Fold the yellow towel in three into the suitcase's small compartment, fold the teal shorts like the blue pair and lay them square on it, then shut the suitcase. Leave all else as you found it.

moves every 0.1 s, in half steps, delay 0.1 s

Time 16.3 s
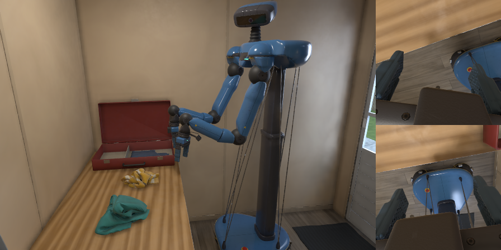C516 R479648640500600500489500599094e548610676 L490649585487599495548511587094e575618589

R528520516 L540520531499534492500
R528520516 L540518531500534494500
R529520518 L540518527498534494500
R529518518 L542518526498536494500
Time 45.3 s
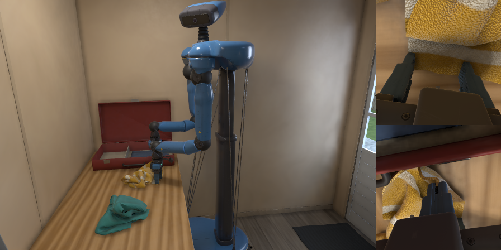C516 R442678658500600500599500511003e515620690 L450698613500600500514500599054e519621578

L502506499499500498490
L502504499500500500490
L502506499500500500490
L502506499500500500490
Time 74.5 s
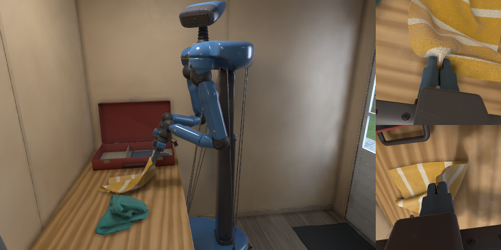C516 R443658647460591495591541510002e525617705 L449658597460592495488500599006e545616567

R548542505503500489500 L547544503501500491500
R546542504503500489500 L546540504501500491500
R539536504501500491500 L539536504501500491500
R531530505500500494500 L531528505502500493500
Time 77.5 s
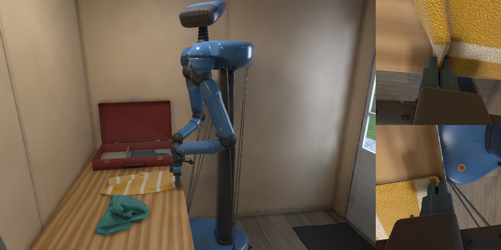C516 R481696644500600500599500511002e520616711 L482696594501600500499500600006e553613566

R501500502500500500500
hold
hold
R501500502500500500526 L501500496500500500540
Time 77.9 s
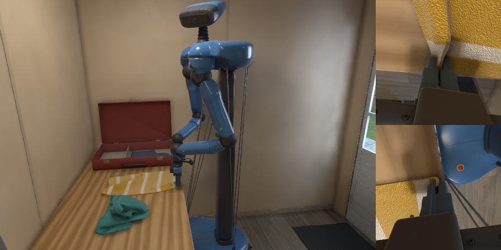C516 R481696644500600500599500511002e520616711 L482696594501600500499500600006e553613565

R503500501 L502500493500500500540
R504502501 L503498491500500500540
R504500501 L503498489498500501540
L503498491498500501537
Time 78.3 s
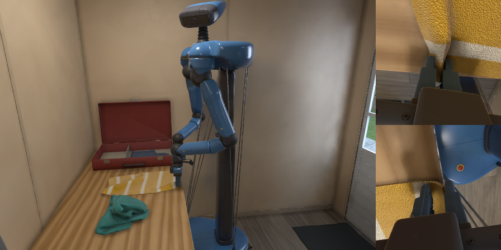C516 R482696645500600500599500511028e520616712 L483696592501600500499500600026e554612567

R502498499 L501498491
R504500499 L501500489
R504500501 L501500491
hold
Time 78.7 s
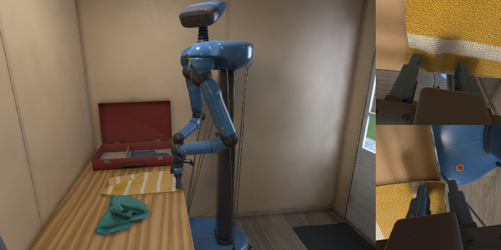C516 R483696644500600500599500511028e520616712 L483696590500600500499500600056e556612568

hold
hold
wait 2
R496490499 L499490498501502502500
R491478499 L497478497501504502500
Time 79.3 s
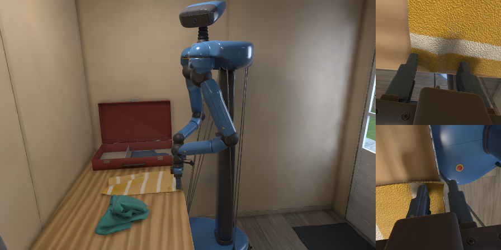C516 R483696645501600500599499511028e520616712 L483695589500600500499500600056e556611568

R489464497501500502500 L492466496500506500500
R483452499 L487456494500508500500
R476450497 L483452493500510500500
R473454496 L483456493500510500500
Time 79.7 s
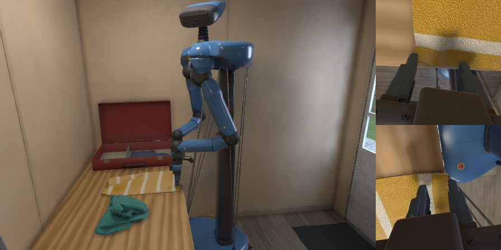C516 R479687644500600500599500511028e521616711 L481687588499600500504500600056e557611570

R482472497 L488472496
hold
R500498500
hold
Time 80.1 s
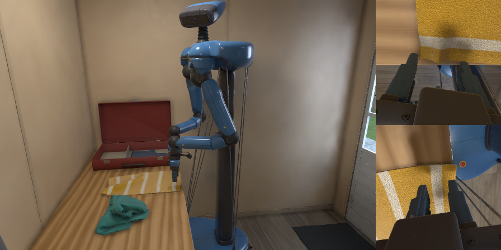C516 R476682644500600500599500511028e522616709 L479682587499600500508500600056e557611571

R497498499500500500539 L497498499500502500512
R482490497 L486488496500512500500
R467478496 L476478491500522500500
R460474492 L469474489500528500500
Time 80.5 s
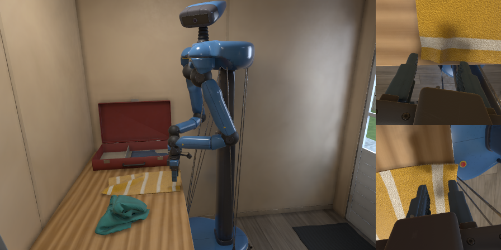C516 R474680643500600500599500511028e521617707 L477680587499600500514500599060e555612573

R457474491 L467474488500528500500
R453476492 L462474487500528500500
R451476491 L462474487500530500500
R448478490 L458476487500530500500
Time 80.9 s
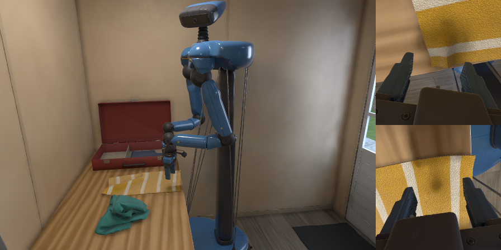C516 R464675642500600500599500511067e518619699 L469674584499600501536500593068e548615577

R446478490 L455478483498530501500
R442480490 L452478482498528501500
R439480488 L448480483500528500500
R437482487 L446480482500530500500
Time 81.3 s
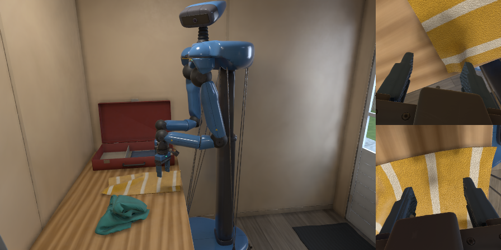C516 R451670639500600500599500511067e510620690 L459669580499600500556500583068e537619579

R434482486 L443480481500530500500
R430482485 L441482479500528500500
R427484484 L438484478498528501500
R425486484 L436486477498528501500
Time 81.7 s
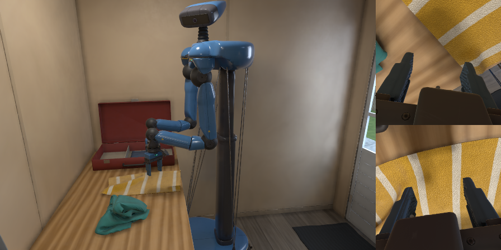C516 R436666636500600500599500511067e498620681 L446665576499600501573500568068e523620580

R423486483 L432486478500530500500
R418488483 L429486477500530500500
R416490481 L424488474498528501500
R412490481 L422490473498528501500
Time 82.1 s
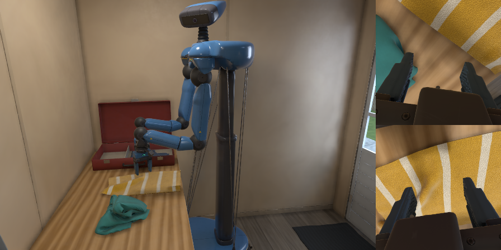C516 R418664632500600500599500511067e483617673 L430662571500600500587500549068e506620578

R409490479 L419490472500528500500
R407492480 L417492472500530500500
R407494480 L415494471501530502500
R412496481 L422494473501526502500
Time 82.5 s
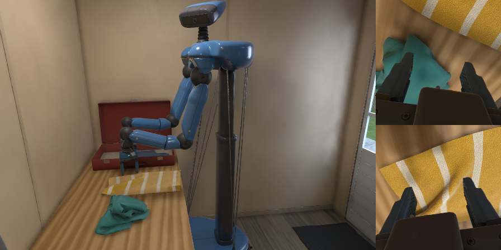C516 R398662628500600500599500511067e465608665 L412661564500600500596500528068e488615575

R420496482 L429496477498522501500
R439496486 L446498482498516501500
R460498492 L464498487501512502500
R482498495 L483496493
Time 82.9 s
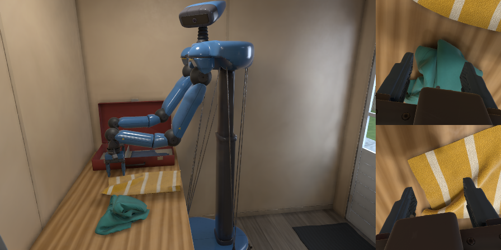C516 R381662624500600500599500511067e452598660 L398661559500600500599500513068e475610572

hold
hold
R503500501
R498500501500500500489 L499500503500500500488
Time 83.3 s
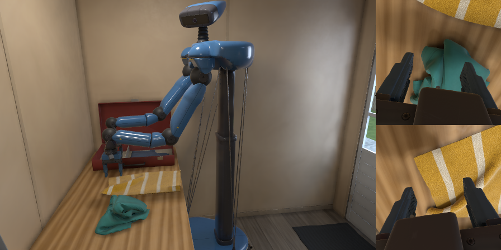C516 R380661624500600500599500511067e452598659 L396660559500600501599500511068e475610572

R494502500500496500500 L485500511500504500500
R492502501500492500500 L469496521498506501500
R488504502500490500500 L457494529498508501500
R485504501500486500500 L451494535500512500500
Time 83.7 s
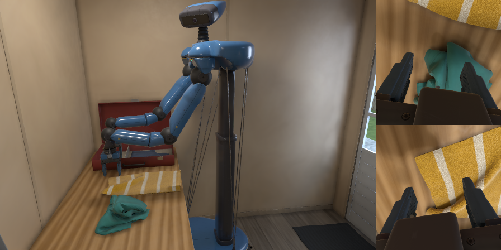C516 R379662624500600500599500515056e450596659 L392660562499600500600501508063e470607573

R485502501500486500500 L449494536500512500500
R485502501500488500500 L449494536500512500500
R487502500500488500500 L456494531500510500500
R492502501500490500500 L466494524500506500500
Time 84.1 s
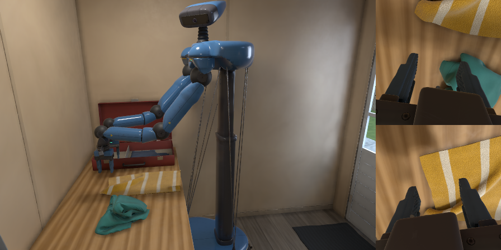C516 R375663624500600500597500525056e446593658 L380659570500600500600500499056e459599576

L481496513500504500500
hold
hold
R500500500
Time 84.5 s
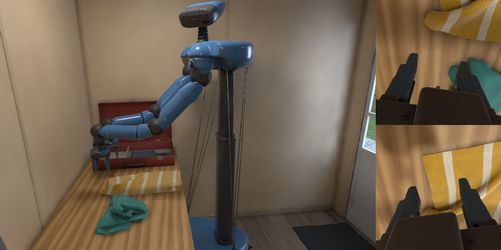C516 R374663624500600500596500529056e446592658 L376658572500600500600500496056e456597576

R500500500
R500500500
R500508500e503510501 L500508500e503510501
R500520500e503524501 L501520502e503522501
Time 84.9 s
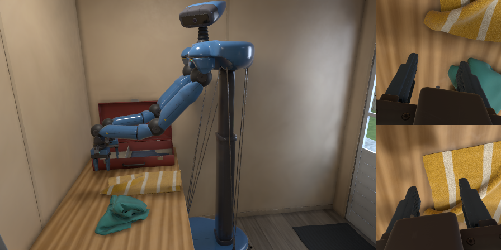C516 R374663624500600500596500528056e446593658 L377658572500600500600500496056e456597576

R502534499e503538501 L503534501e503536501
R500544500e500542500 L500544500e500542500
R500554500e500542500 L499554498e500544500
R500550500e500542500 L499550498e500542500
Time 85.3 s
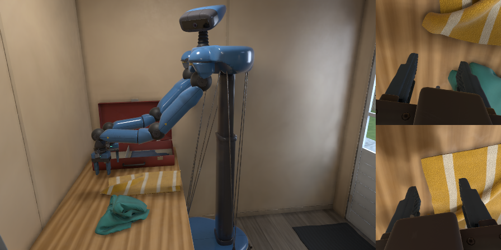C516 R374672624500600500596500528056e446601658 L377667572500600500600500496056e456606576

R500544500e500542500 L500544500e500542500
R500542500e500542500 L501542502e500542500
R500542500e500542500 L501542502e501542502
R500538500e503544501 L500538500e502542499
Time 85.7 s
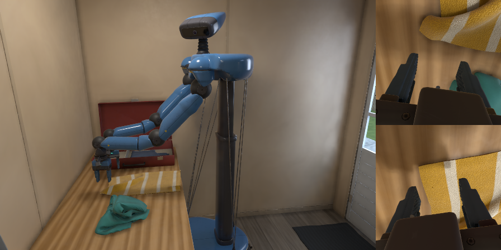C516 R374683624500600500596500528056e445611658 L377678572500600500600500496056e456616576

R500540500e503544501 L500540500e502544499
R500540500e503544501 L500540500e502544499
R500530500e503546501 L500532500e502544499
R500516500e504532501 L500516500e502528499
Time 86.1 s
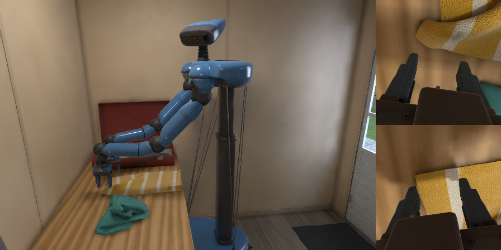C516 R374692624500600500596500528056e446621658 L377687572500600500600500496056e456626576

hold
hold
hold
hold
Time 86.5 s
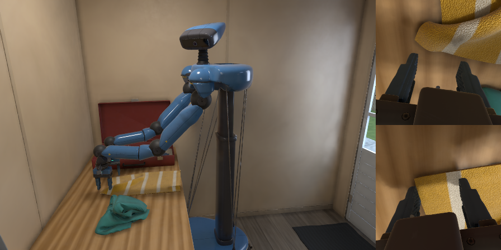C516 R374693624500600500596500528056e446622658 L377688572500600500600500496056e456627576

hold
R500510500
R501520502500498500500
R501522502
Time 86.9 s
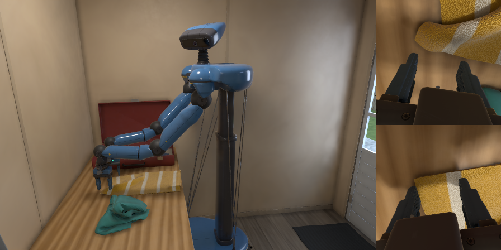C516 R374694624500600500596500529056e445622658 L377688572500600500600500496056e456627576

R498520501
R498512501
hold
hold
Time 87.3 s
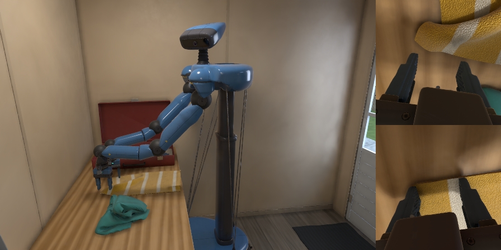C516 R374698624500600500596500529056e444620657 L377688572500600500600500496056e456627576

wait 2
R500502500
R500504500
R500504500
hold
R501504502
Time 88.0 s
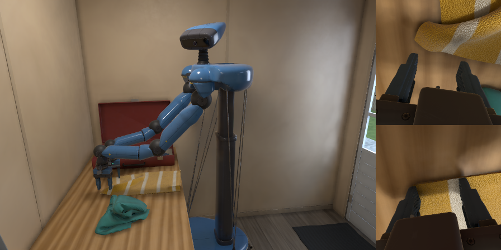C516 R374698624500600500596500529056e444620657 L377688572500600500600500496056e456627576

hold
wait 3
R500506500500500500490
R500506500500500500490 L500500500
R503504501500500500490
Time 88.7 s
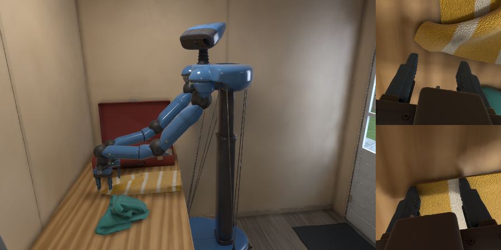C516 R374698624500600500596500529057e444620657 L377688572500600500600500496056e456627576

R503504501500500500490
R500506500500500500490
R501506502500500500490
R503506501500500500490
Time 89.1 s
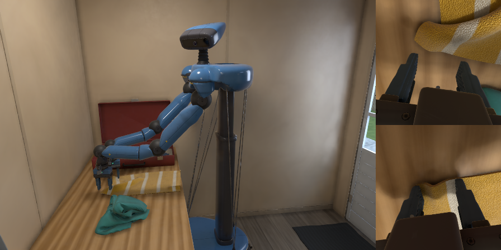C516 R374698624500600500596500529044e444620657 L377688572500600500600500496056e456627576

R503506501500500500490
R500506500500500500490
R500506500500500500490
hold
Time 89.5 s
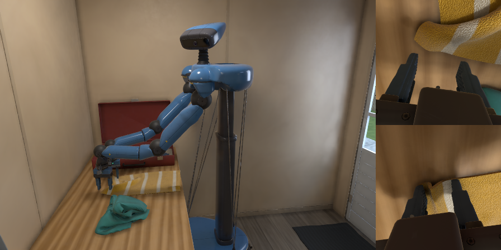C516 R374698624500600500596500529036e444620657 L377688572500600500600500496056e456627576

R503506501500500500490
R503506501500500500490
R503506501500500500490
R503508501500500500491
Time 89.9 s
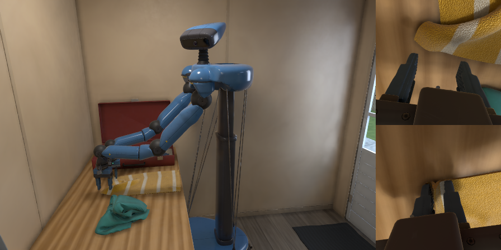C516 R374698624499600500596501529013e445621657 L377688572500600500600500496056e456627576

R503508501500500500494
R503508501501500497494
R503508501501500497495
hold
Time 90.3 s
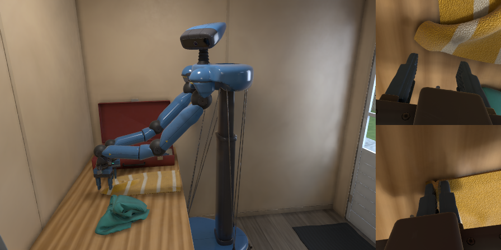C516 R374698624500600500596500529008e444620657 L377688572500600500600500496056e456627576

R500510500
R500508500
hold
R501508502
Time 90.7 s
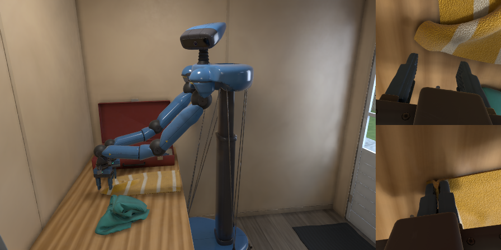C516 R374698624500600500596500529007e444620657 L377688572500600500600500496056e456627576

R501506502
hold
R500508500
hold
hold
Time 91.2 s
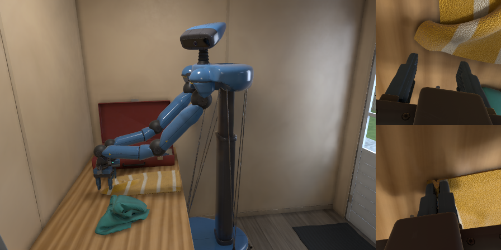C516 R374697624500600500596500529007e444620657 L377688572500600500600500496056e456627576

R499498504500502500500
R498496513500504500500
R498494520501508502500
R498492526501512502500
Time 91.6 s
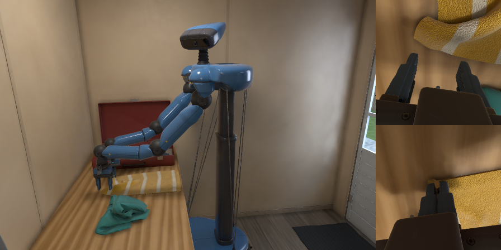C516 R374696626500600500597500526005e445622659 L377688572500600500600500496056e456627576

R497494530500512500500
R495496531500510500500
R498498532500510500500
R498500532500512500500
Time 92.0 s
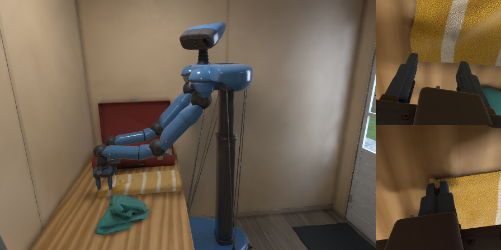C516 R373695633499600500598501518005e447625663 L377688572500600500600500496056e456627576

R496500533500512500500
R496500533500510500500
R501500527500508500500
R501498521500506500500
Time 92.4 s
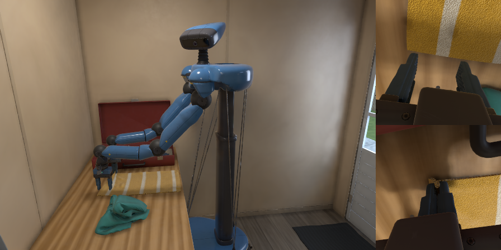C516 R372695640499600500599501510005e448627666 L377688572500600500600500496056e456627576

R499498511500504500500
hold
hold
L493510504
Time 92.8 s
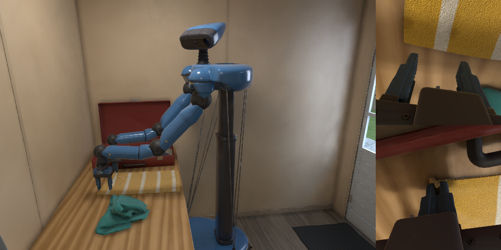C516 R372695642499600500600501509005e448627667 L377688572500600500600500496056e456627576

L487522511500502500500
L483528514500504500500
L482532514501504502500
L482530514501504502500
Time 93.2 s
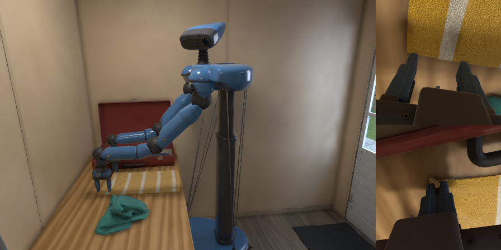C516 R372695642499600500600501509005e448627667 L373694575500600500600500494056e452623577

L487524513500504500500
L492512507
hold
hold
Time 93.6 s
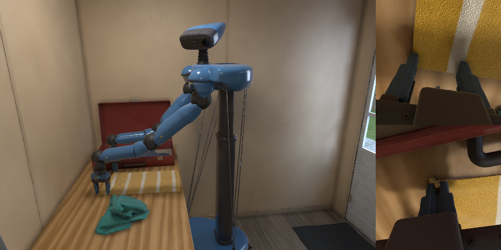C516 R372695642499600500600501509005e448627667 L371698576500600500600500492056e448618578

hold
hold
L500504500
L501506502
L501506502
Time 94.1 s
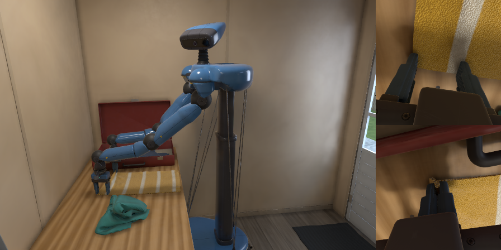C516 R372695642499600500600501509005e448627667 L371698576500600500600500492056e448618578

L502508499
hold
hold
hold
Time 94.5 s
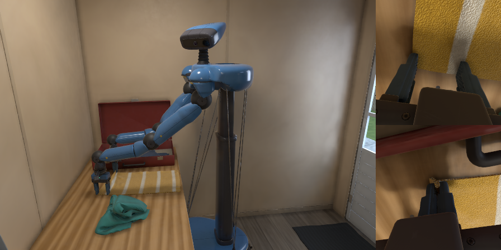C516 R372695642499600500600501509005e448627667 L371698577500600500600500492056e448618578

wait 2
L500508500500500500490
L500508500500500500490
L502508499500500500490
hold
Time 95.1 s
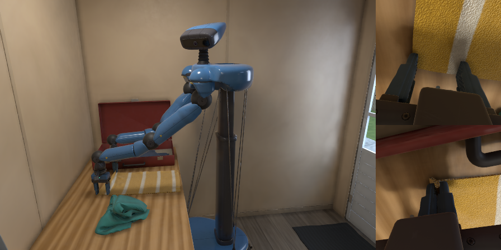C516 R372695642499600500600501509005e448627667 L371698577500600500600500492049e448618578

L502508499500500500490
L502508499500500500490
L502508499500500500490
L502508499500500500490
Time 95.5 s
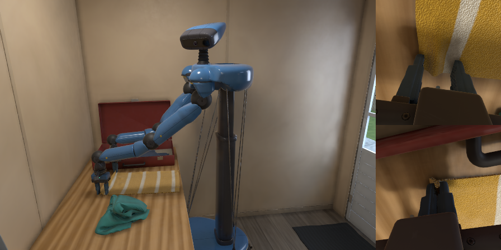C516 R372695642499600500600501509005e448627667 L371698576500600500600500492037e448618578

L502508499500500500490
L502508499500500500490
L502508499500500500490
L500508500500500500490
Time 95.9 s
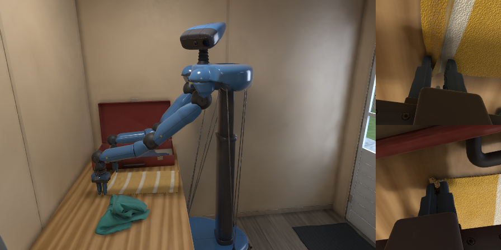C516 R372695642499600500600501509005e448627667 L371698576500600500600500492018e448618578

L500508500500500500491
L503508501500500500494
L504508501500500500495
hold
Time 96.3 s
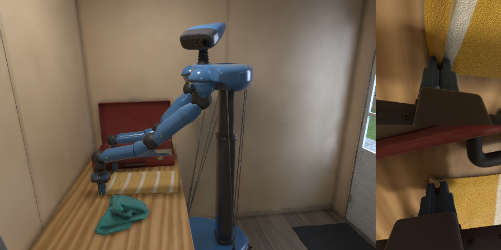C516 R372695642499600500600501509005e448627667 L370698577499600500600501492005e448618578

hold
L504510501499500498500
L504510501499500498490
hold
L506508500
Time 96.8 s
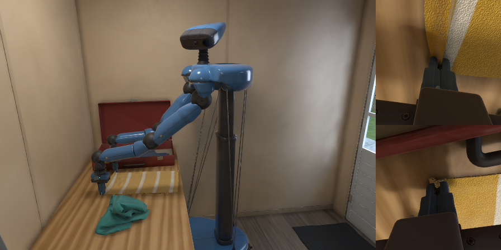C516 R372695642499600500600501509005e448627667 L370698577499600500600501493004e448618578

hold
L506510500
L508510499
L510508499
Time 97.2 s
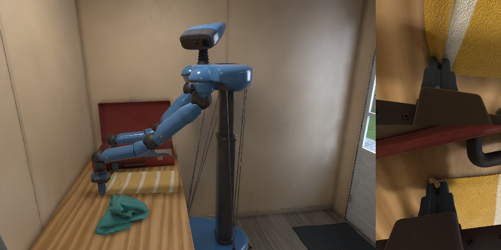C516 R372695642499600500600501509005e448627667 L371698577499600500600501493004e448618578

L510510499
L510510499
L510510499
L512510498
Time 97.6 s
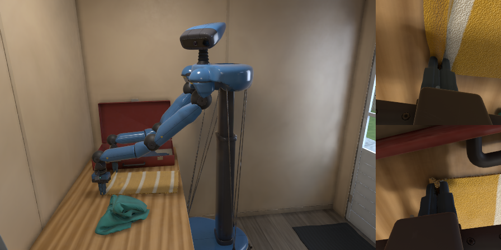C516 R372695642499600500600501509005e448627667 L372698577499600500600501493004e450620578

L513510500
L511510501
L510510499
L512510498
